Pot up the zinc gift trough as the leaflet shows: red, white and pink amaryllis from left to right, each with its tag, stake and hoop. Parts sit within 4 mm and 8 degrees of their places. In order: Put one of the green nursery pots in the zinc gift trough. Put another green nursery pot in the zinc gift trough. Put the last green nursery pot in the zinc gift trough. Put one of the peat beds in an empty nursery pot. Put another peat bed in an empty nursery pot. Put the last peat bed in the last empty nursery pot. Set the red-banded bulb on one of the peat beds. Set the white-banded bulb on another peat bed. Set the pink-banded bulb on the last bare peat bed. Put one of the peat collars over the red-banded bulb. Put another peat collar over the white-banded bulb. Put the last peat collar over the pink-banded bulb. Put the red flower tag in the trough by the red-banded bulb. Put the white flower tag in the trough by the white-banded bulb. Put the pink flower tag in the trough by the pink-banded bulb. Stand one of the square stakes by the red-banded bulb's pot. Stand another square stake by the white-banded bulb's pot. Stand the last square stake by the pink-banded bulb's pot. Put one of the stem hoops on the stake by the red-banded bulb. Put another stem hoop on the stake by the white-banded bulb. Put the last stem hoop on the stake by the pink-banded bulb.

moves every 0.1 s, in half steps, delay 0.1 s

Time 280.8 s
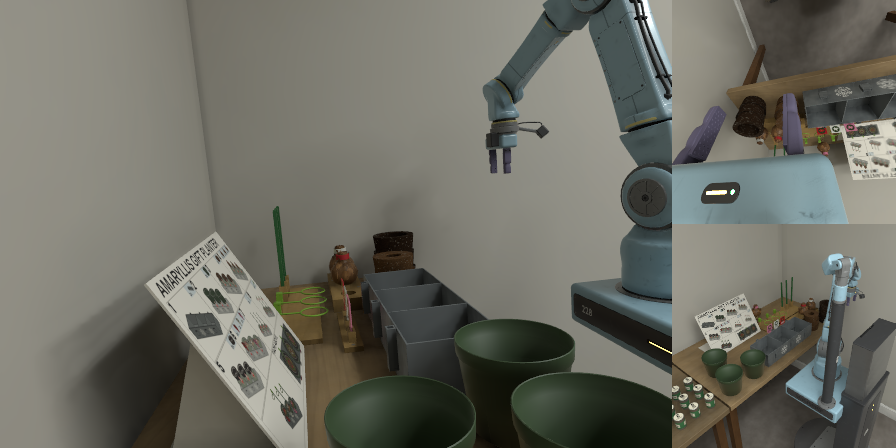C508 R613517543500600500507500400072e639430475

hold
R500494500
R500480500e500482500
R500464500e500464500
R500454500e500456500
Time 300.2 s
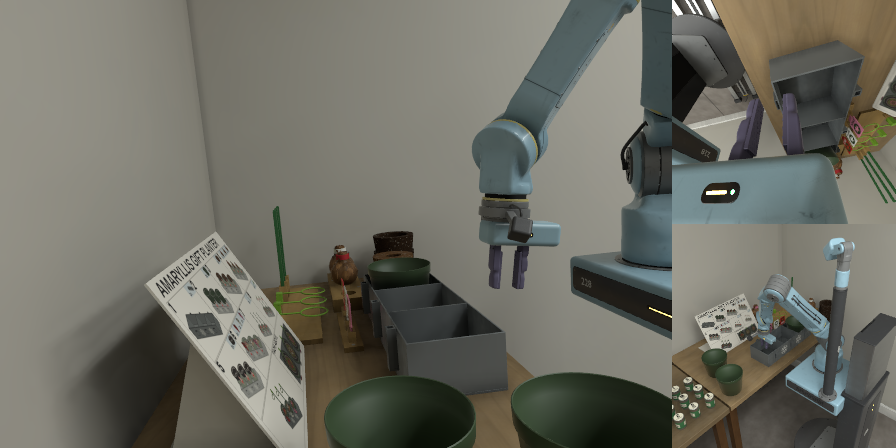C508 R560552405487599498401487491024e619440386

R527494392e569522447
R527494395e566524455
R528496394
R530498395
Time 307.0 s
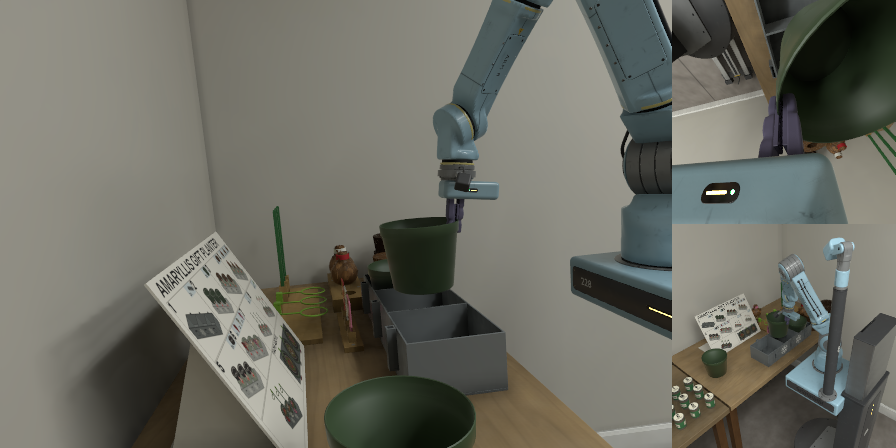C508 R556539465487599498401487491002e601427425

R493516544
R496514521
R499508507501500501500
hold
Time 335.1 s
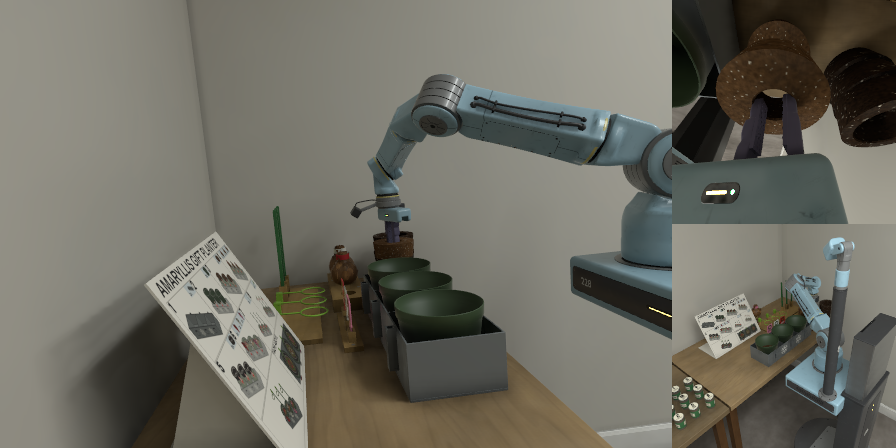C508 R536554550500600500458501591020e560473476

R500442414
R503464402
R503484394
R503494388
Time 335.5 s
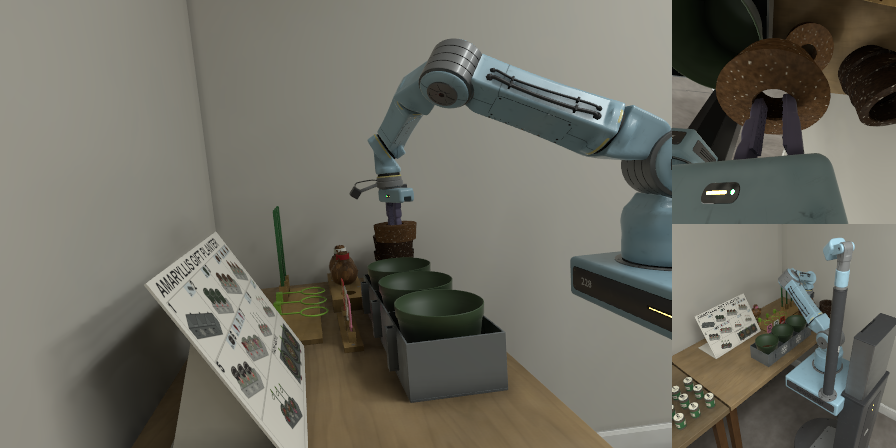C508 R536543531500600500458500591020e562462457

R503504388
R503508388500498500500e514484405
R503510391e516490406
R502510392
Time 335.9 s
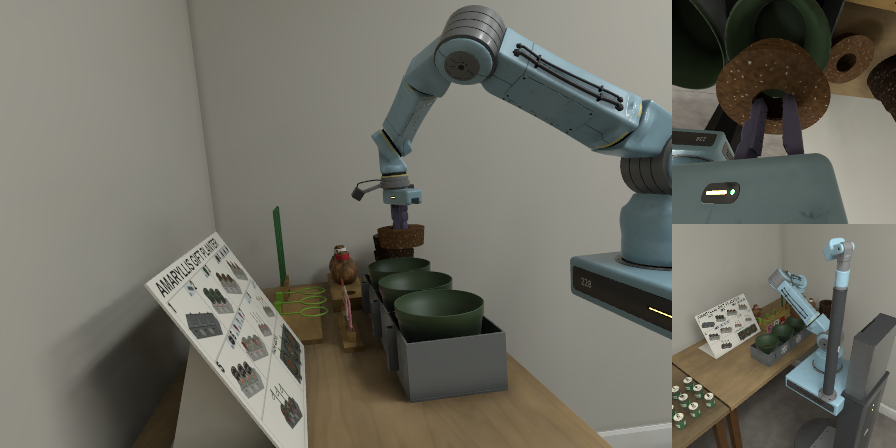C508 R537544507500600500457500590020e565458436

R503512391
R503516394
R503522408
R503524431
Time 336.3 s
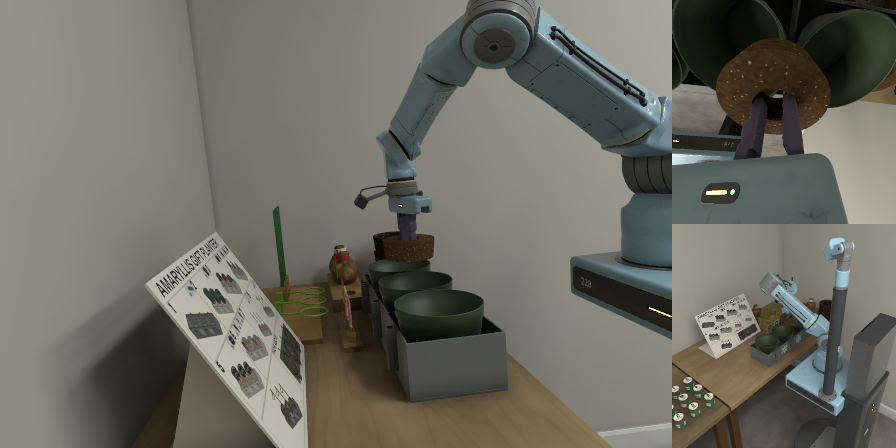C508 R537547483500600500457500590020e570457418

R501522453499500499500
R500516475
R500510492
hold
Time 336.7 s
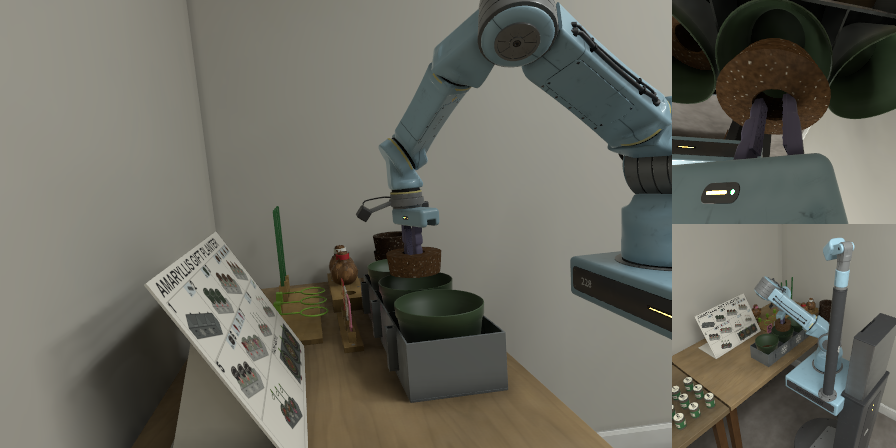C508 R538551474501600499457501590020e571459413

hold
hold
R500508500
R500520500499500499500
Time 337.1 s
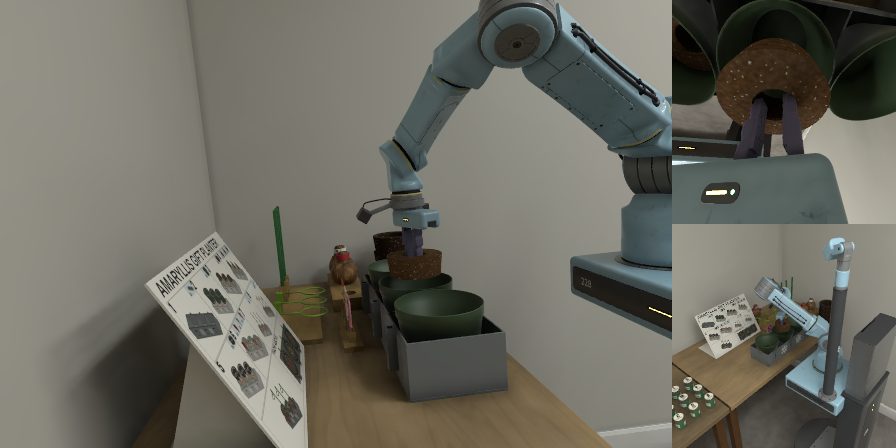C508 R538552474501600499457501590020e570459413

R499538501496500499500
R499556501494500497500
R500572500491500497500e465548516
R500578497490500496500
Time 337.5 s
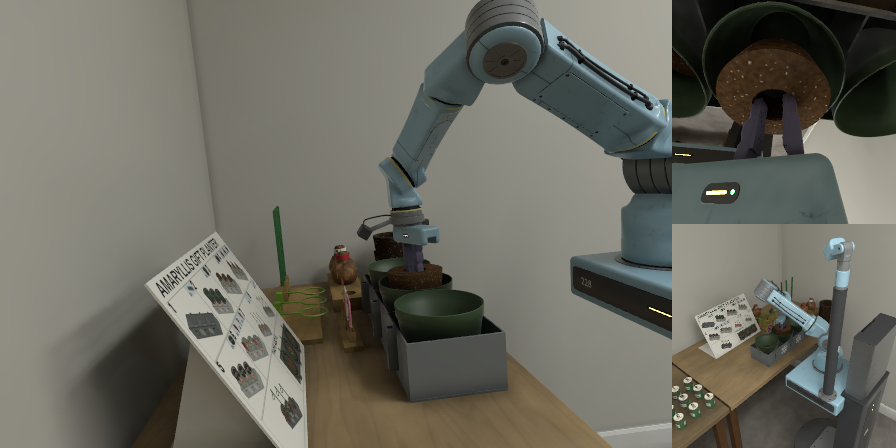C508 R538564475502600495457506590020e565467416

R501572499493500496500
R501560499494500497500
R501550499
R500542500
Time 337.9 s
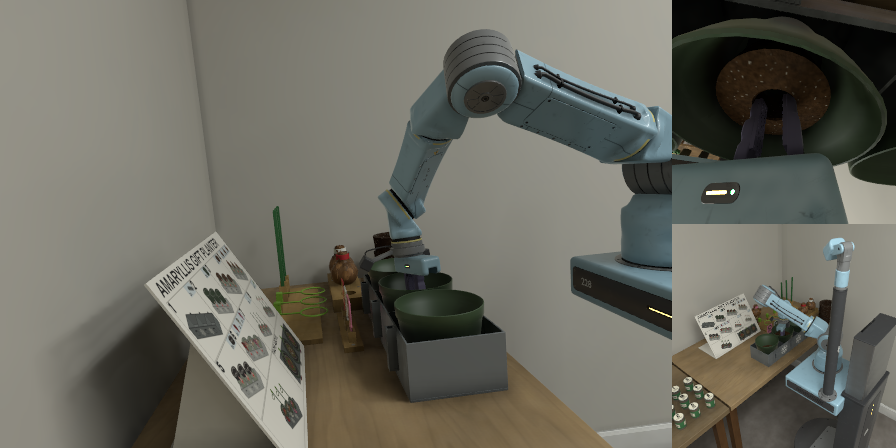C508 R538578474505599491458511590020e559477420

R500532500
R500522500
R500510500
R500502500
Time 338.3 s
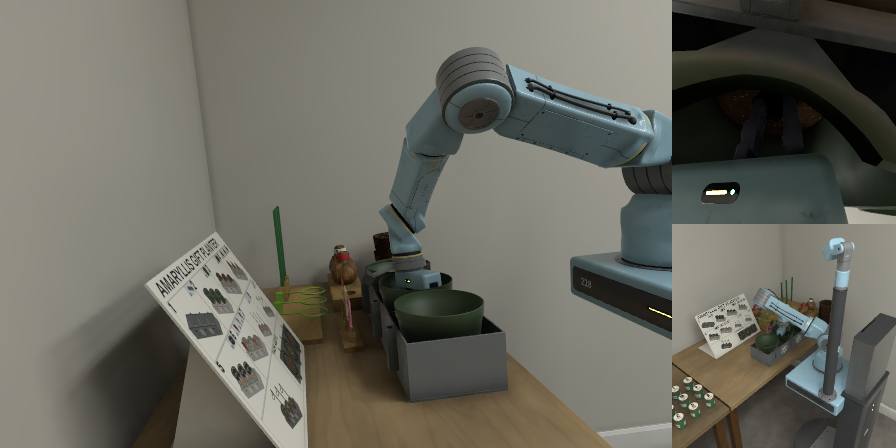C508 R538583474505599491458511590020e557480420

R500500500
R500500500500500500490
R500500500500500500490
hold
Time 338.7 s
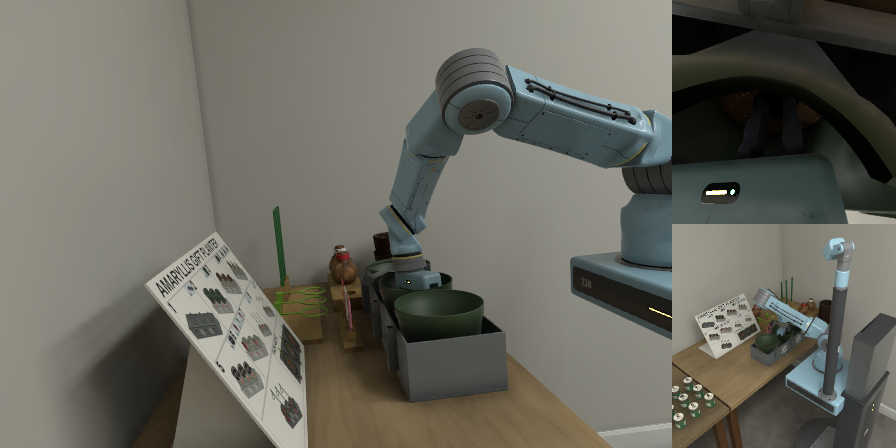C508 R538584474505599491458511590010e557481420

R500500500500500500503
hold
hold
R500490500
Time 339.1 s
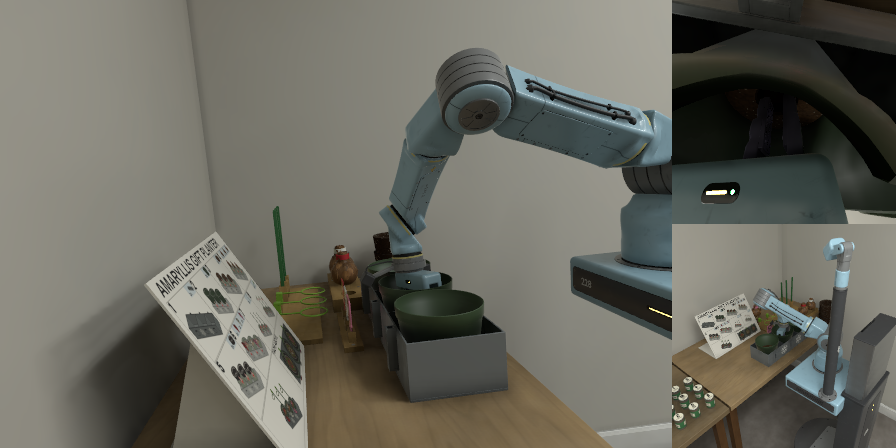C508 R538584474505599491458511590013e557481420

R500478500
R500458500501500501500
R499438501506500503500
R499420501511500506500
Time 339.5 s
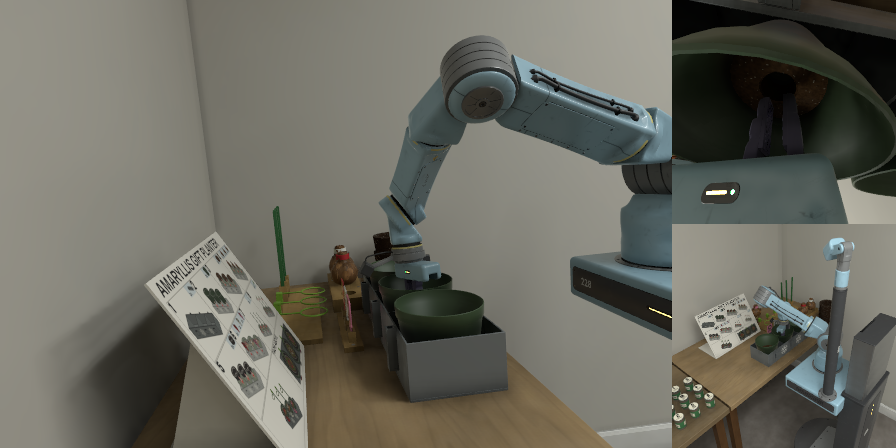C508 R537575474503600493457508590013e560474419

R500410503514500505500e541448464
R500416503e538452473
R500430500
R499452501500500500500
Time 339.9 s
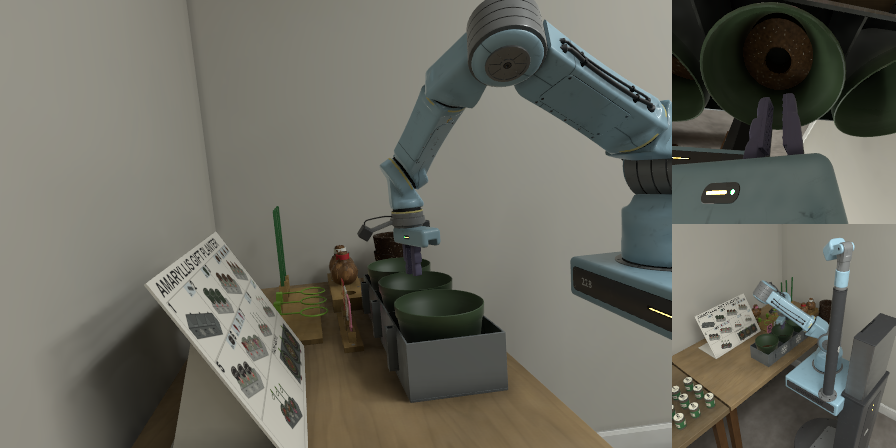C508 R537559475501600499457501590013e567465414

R500470500
R499488499
hold
hold
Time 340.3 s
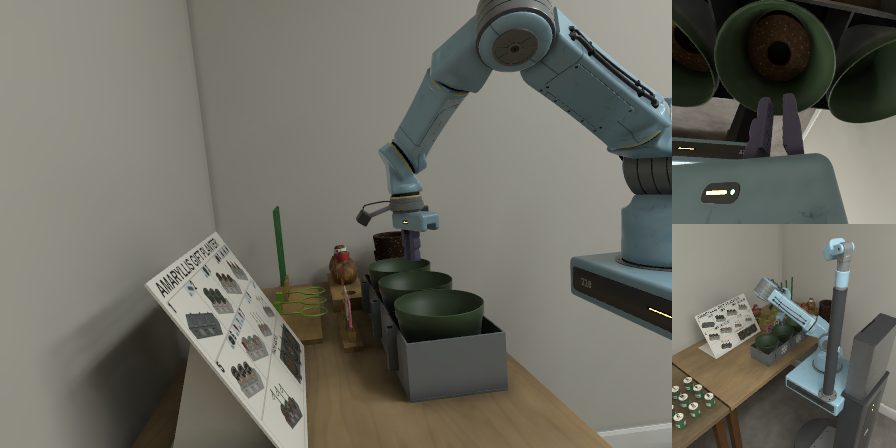C508 R537553475501600499457501590013e570460413

hold
B500497500
B500490500
B500479500
B500468500
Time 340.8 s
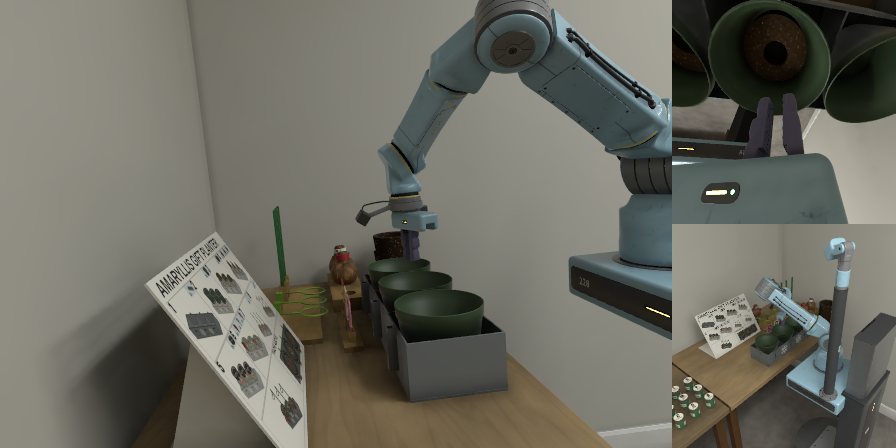C508 R537553477501600499457501590013e570460415

B500458500
B500449500
B500444499
B500438499
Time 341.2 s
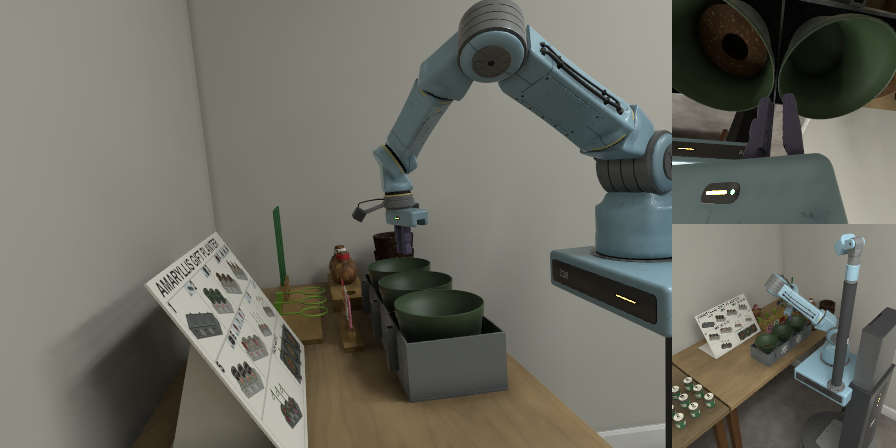C508 R536553500501600499457501590013e568460439

R501500501 B501436500
B501437500
B500439500
B500442500
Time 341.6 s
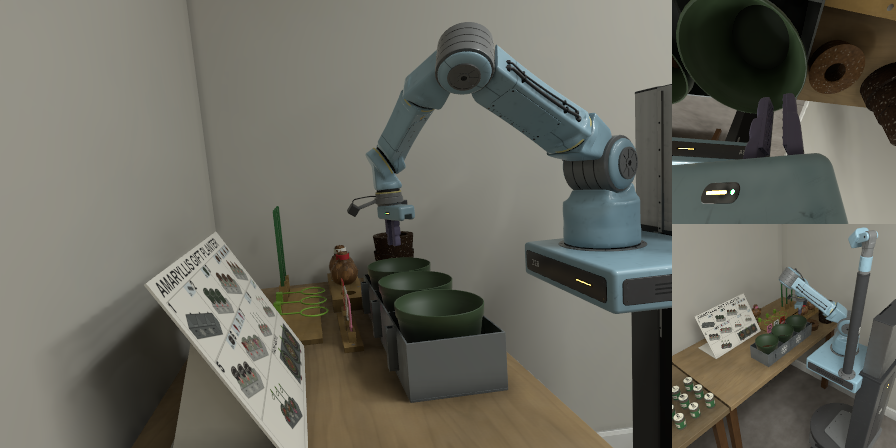C508 R534553528501600499457501590013e566460467

B500448500
B500456500
B500464500
B500474499
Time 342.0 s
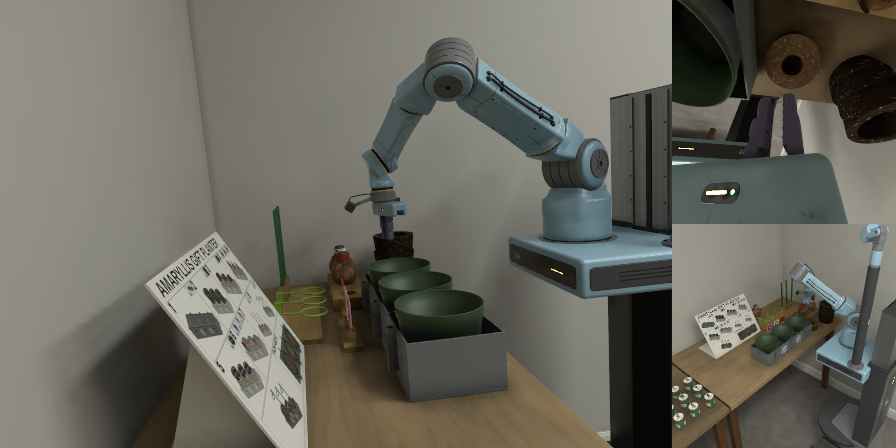C508 R532553548501600499457501590013e565460487

B500486499
hold
hold
hold
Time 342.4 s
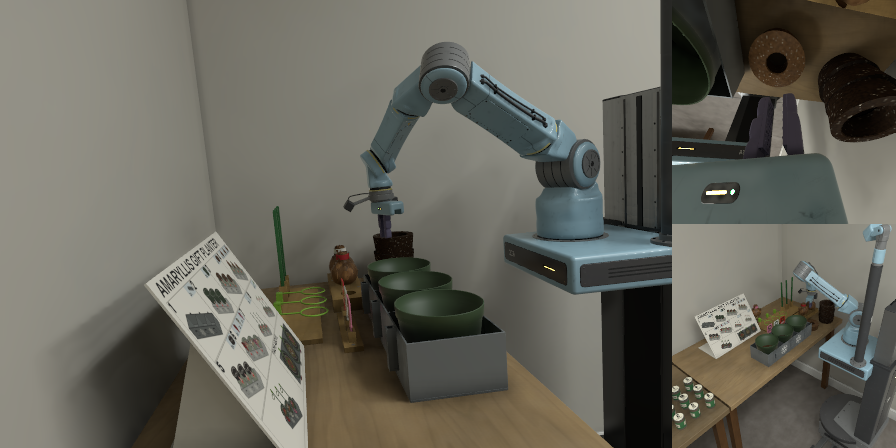C508 R532553552501600499457501590013e564460490

hold
hold
R501508499500496500500
R501518499500492500500
R504534499500486500500
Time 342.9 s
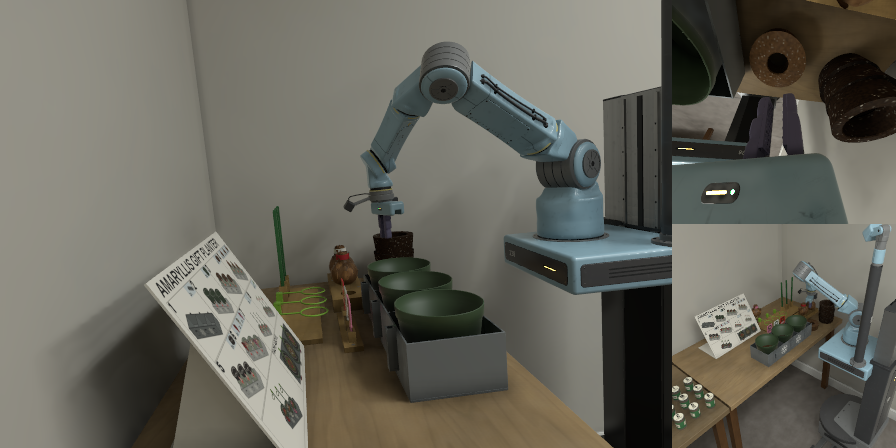C508 R532554552501600499456501590013e564460490

R506548497500480500500
R508564497500474500500
R510572496501470501500
R508566494501472501500
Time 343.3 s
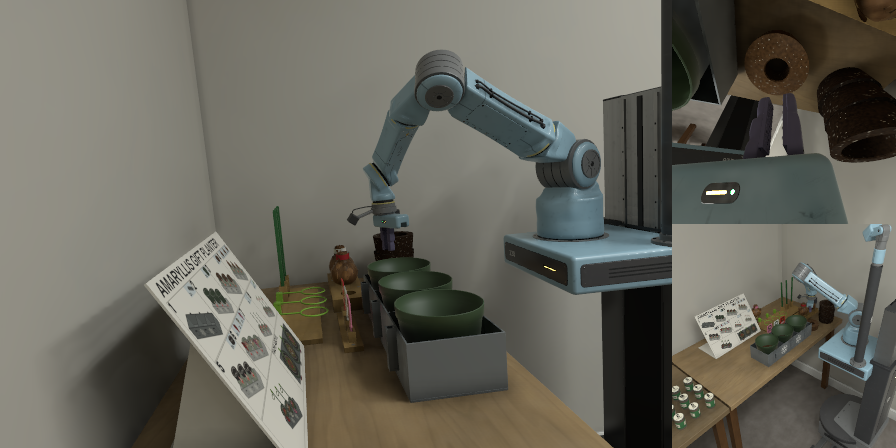C508 R534566551501600499441501581013e560466493

R507554496500478500500
R504538499499484501500
R503524500499490501500
R503510500500496500500
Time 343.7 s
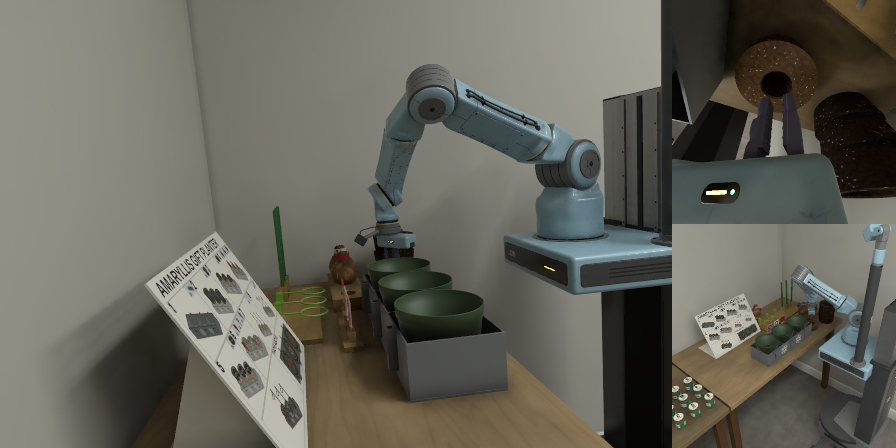C508 R535577550500600499430501571013e557470495

hold
hold
hold
R500508500
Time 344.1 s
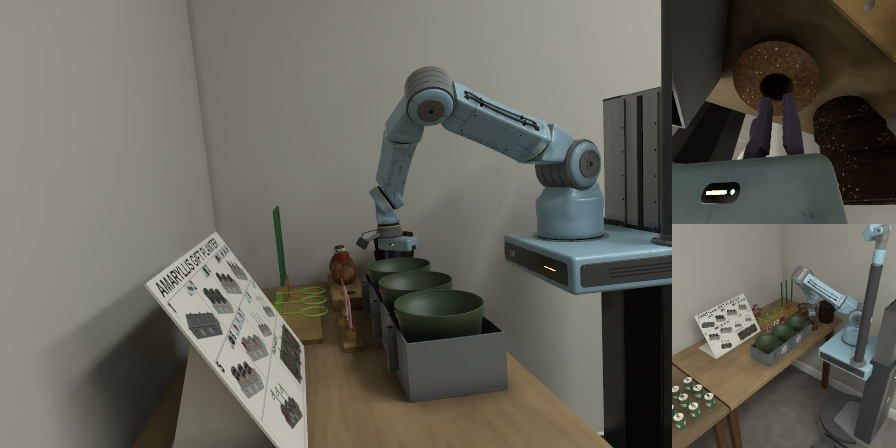C508 R535577550500600499429501570013e556470495

R504518501
R509532503
R510540504e484532502
R506536503
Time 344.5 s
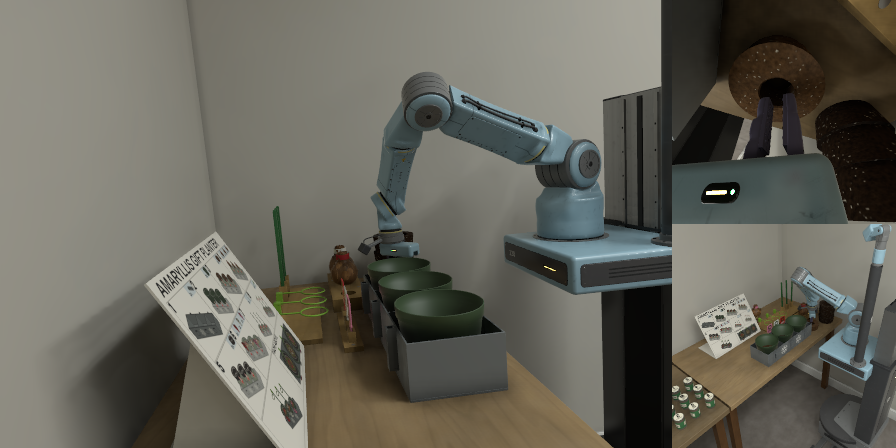C508 R537584551500600499429501570013e554475496

R503526500500500500510
R500512500
hold
hold
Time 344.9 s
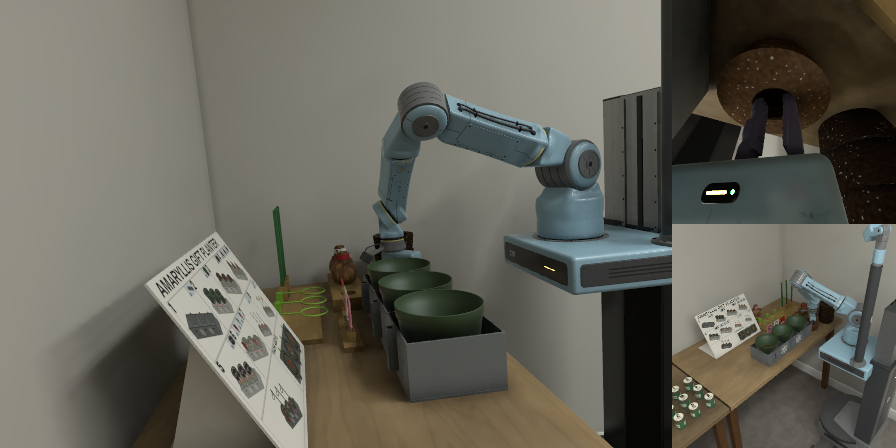C508 R537587551500600499429501570019e553478496

R500498500
R500488500
R500476500
R500458500
R500446500
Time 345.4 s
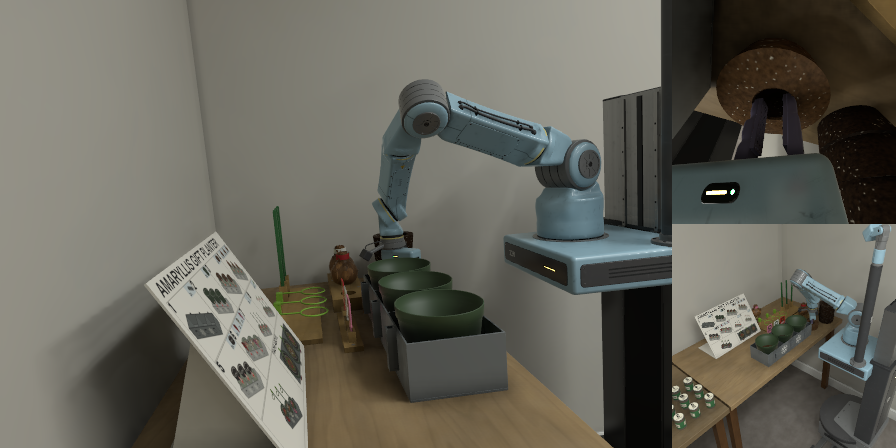C508 R537583551500600499429500570020e555474496

R500454500
R501470499
R500486500
R500494500
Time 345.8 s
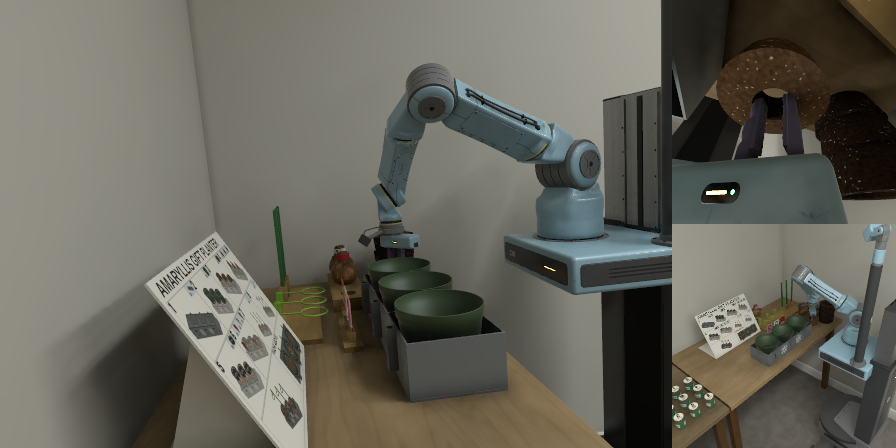C508 R537575551500600499429501570020e558468495

hold
hold
R500490500
R500478500500502500500
